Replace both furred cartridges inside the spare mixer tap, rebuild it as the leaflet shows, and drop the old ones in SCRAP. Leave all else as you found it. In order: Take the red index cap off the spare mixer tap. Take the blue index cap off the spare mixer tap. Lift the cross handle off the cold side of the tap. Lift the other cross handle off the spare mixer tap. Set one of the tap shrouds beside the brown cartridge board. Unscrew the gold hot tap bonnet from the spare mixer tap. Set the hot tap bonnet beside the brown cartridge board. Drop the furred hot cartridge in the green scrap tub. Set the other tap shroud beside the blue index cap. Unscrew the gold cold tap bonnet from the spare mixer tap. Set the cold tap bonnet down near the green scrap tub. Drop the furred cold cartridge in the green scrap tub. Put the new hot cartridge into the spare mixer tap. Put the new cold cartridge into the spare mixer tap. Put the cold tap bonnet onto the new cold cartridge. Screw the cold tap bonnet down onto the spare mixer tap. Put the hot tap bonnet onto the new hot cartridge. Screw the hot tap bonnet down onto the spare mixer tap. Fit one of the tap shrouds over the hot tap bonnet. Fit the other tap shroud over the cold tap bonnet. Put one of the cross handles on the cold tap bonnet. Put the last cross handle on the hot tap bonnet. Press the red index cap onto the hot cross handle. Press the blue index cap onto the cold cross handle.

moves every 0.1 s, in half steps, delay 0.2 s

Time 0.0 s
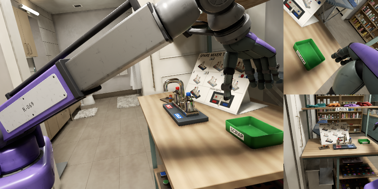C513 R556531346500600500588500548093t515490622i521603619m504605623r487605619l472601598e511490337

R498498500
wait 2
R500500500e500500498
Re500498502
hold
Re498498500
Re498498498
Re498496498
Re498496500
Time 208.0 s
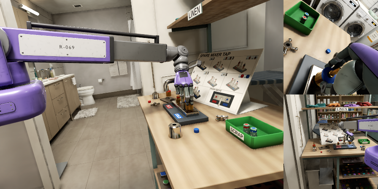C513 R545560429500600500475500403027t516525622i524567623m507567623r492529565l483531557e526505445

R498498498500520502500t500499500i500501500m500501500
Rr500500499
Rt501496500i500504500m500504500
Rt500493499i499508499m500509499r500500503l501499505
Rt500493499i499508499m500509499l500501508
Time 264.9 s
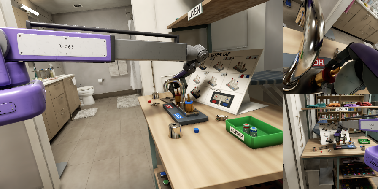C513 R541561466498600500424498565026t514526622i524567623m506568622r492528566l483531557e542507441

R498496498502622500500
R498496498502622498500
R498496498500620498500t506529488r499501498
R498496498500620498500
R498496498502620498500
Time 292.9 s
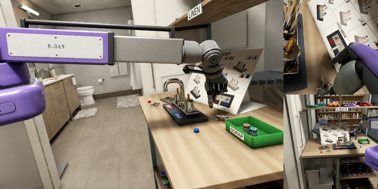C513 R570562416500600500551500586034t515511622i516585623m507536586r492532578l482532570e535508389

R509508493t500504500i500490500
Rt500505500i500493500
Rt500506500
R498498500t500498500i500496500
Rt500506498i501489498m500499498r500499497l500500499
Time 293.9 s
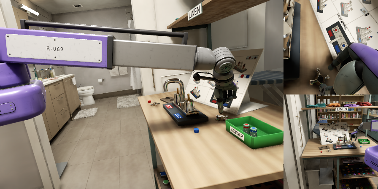C513 R574569414500600500549500587018t515521622i515571623m507536587r491531579l482532570e539514387

R498534500t500509498i501488499m500499497r500499496l501500498
R498524500t500503500i500497500m499500500r500500499l500501501
Rt500503500
Rt500499500i500502500l500501502
Rt501508498i501493499m500499498r500499498l501500499
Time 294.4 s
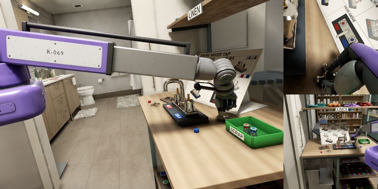C513 R574577414499600499548501587007t515528622i515565623m506536586r491531578l482532570e540520387

Rt501513496i502487497m501498496r500499496l501499496
Rt501515496i502486497m501498496l502499496
Ri502486497m501498496r500499496l502499496
Rm500498496r500499496l502500496
Rt501515495i502486496m500498496r500499496l501499496
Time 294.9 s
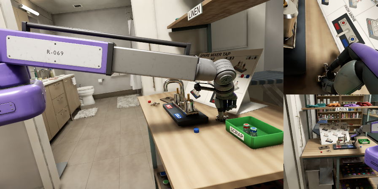C513 R574577414500600499549501587002t515531621i516562622m507534582r491531575l483531566e539520387

Rt502516495m500499496r500499496l501499496
R498492500m500499496r500499496l500499496
R498482500t502515495m500499496r500499496
R494458501502502498500m500499496r500499496l500500498
R486432504502506498500m500500496r500500496l500501498
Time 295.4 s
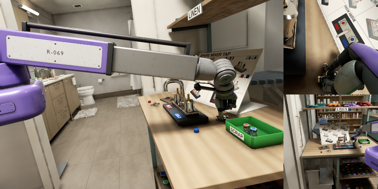C513 R574575414500600499549501587001t515531622i516562622m507532576r492529569l483530559e539519387

R471410512500508500500r500500496
R454404520500508500500
R441408528500508500500m500500497r500500497
R430414534500508500500
R421426539500508500500
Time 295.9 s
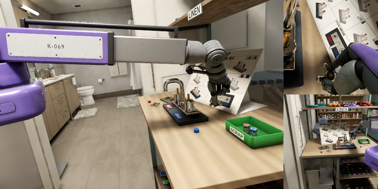C513 R566556418500600500554500584001t515531622i516562622m507532572r492529565l483531557e529502390

R413436542500510500500
R418460537500510502500
R433490529500512502500
R456508520
R479508509500506500500
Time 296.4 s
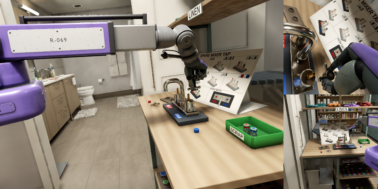C513 R547544427500600500561500580001t515531621i516562622m507532570r492529565l483531557e509492399

hold
hold
hold
R500504500502502500500
R498512502502504500500
R498516502
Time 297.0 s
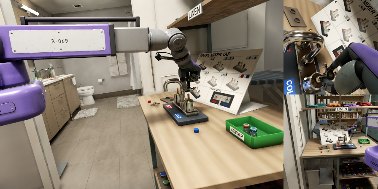C513 R545545429500600499563500578001t515531622i516562622m507532570r492529565l483531557e506493400

R498518500
R500524498
R500528498
R500528498
R498522498
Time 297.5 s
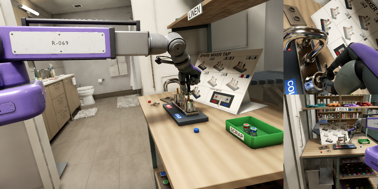C513 R545550429500600500564500577001t515531622i516562622m507532570r492529565l483531557e505498401

R498512498
R500504500
hold
Rt503515495m500501499r500500498
hold
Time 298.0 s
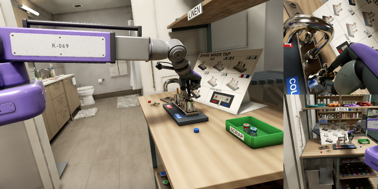C513 R545554429500600500564500577001t515531621i516562622m507532570r492529565l483531557e506500401

Rt501508498i501493499r500500499
R498500498t499500500i500499500m500499501r500500501
Rt499499500i500501500
hold
Rt500499500i500501500r500500499
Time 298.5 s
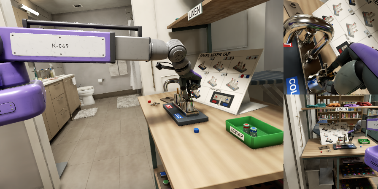C513 R545554429500600500564500577002t515531622i516563622m507533570r492528565l483531557e506500401

Ri500501500r500500499
Rt500496500i500505500
Rt500496500i500505500
R500496500t500495500m500501503r500500502l500500502
R500490500m500501507r499501506l500499505
R500472500i499502500m500501506l500501509
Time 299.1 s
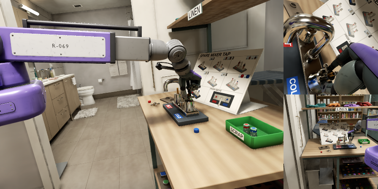C513 R545554429500600500564500577010t515525622i516568623m507532571r492528566l483531557e505501401

R498446498i499502500m499503510r500500505l500500506
R497418505500498500500i499502500r500500505
R491398511m500502507r500501503l500500502
R482392529500496500500i500501500m500501503r500501503l500501503
R471400550500494500500m500501503r500502503l500502506
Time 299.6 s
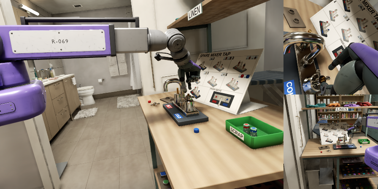C513 R544540430500600500563500577015t515523622i515571623m506535583r492529575l483531565e505489401

R460426574500494500500
R452460591500494500500m500501502l500501502
R445496600l500500501
R445522600500494502500l500500501
R446542596
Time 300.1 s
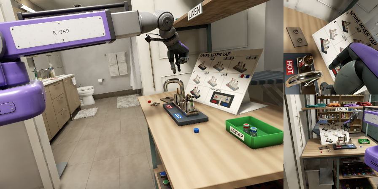C513 R536525446501600499560500580016t515523622i515572623m506536586r492531578l482532570e499476412

R448554594502496500500
R450562590502496500500
R451566587502494500500
R455572583
R454576581502496500500
